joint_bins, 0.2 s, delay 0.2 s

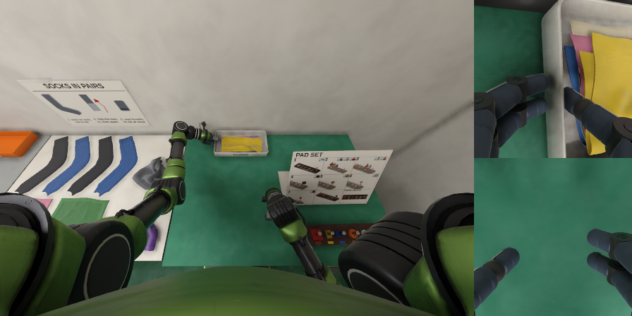R joints -30 -34 143 -21 -74 -149, 291 -144 878, 0 0 -100, -100 4 0, 60, tips 0 -39 145, 12 38 147, -12 38 147. L joints 7 30 58 64 -86 67, 701 139 834, 32 -37 -87, -13 -93 35, 7, tips 0 13 145, 12 -12 146, -12 -12 146. Torso joints 618. Base. Head 0 58. Camera 102 0 1610, 53 0 -85, 0 -100 0

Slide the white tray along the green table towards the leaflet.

128 128 128 128 128 128 121 128 128 128 128 128 128 128 128 128 128 128 128 128 128 128 2 128 129 128 128 130 128 128 131 128 128 128 128 128 128 128
